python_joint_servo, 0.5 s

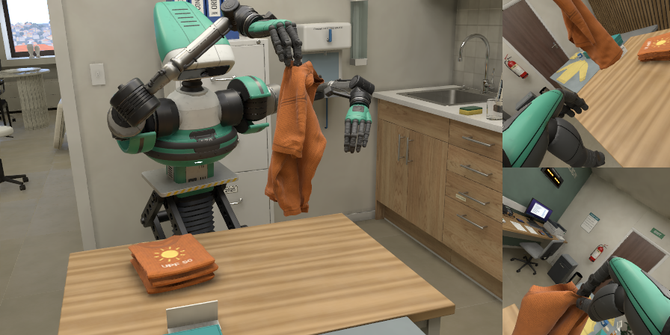R joints 115 16 -58 89 -134 89 -129, 560 39 531, 52 11 -85, 83 18 53, 0, tips 15 35 125, 22 48 125, 9 51 127, -13 47 121, -27 49 110. L joints 89 107 -72 119 130 -57 -37, 404 341 243, 10 -23 -97, -72 65 -23, 76, tips 15 -1 124, 21 -91 126, 4 -93 125, -12 -94 122, -28 -96 107. Torso joints 230. Base. Camera 1564 -676 641, -83 48 -28, 51 86 -4
right.servo_j([2.004, 0.271, -1.016, 1.554, -2.331, 1.545, -2.244])
right.gripper.move(0.000)
right.move_thumb(0.015, 0.035, 0.125)
right.move_index(0.022, 0.048, 0.125)
right.move_middle(0.009, 0.051, 0.127)
right.move_ring(-0.013, 0.047, 0.121)
right.move_little(-0.027, 0.049, 0.110)
left.servo_j([1.556, 1.863, -1.265, 2.072, 2.260, -0.987, -0.637])
left.gripper.move(0.076)
left.move_thumb(0.015, -0.001, 0.124)
left.move_index(0.021, -0.091, 0.126)
left.move_middle(0.004, -0.093, 0.125)
left.move_ring(-0.012, -0.094, 0.122)
left.move_little(-0.028, -0.096, 0.107)
torso.move(0.230)
base.move(0.000, 0.000, 0.000)

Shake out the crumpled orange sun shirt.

right.move_thumb(0.020, 0.071, 0.107)
right.move_index(0.019, 0.030, 0.116)
right.move_middle(0.005, 0.039, 0.120)
right.move_ring(-0.012, 0.048, 0.121)
left.servo_j([1.559, 1.569, -1.139, 1.818, 2.276, -1.165, -0.274])
left.gripper.move(0.049)
left.move_thumb(0.016, -0.021, 0.123)
left.move_index(0.021, -0.078, 0.126)
left.move_middle(0.004, -0.079, 0.125)
left.move_ring(-0.012, -0.078, 0.122)
left.move_little(-0.028, -0.079, 0.109)
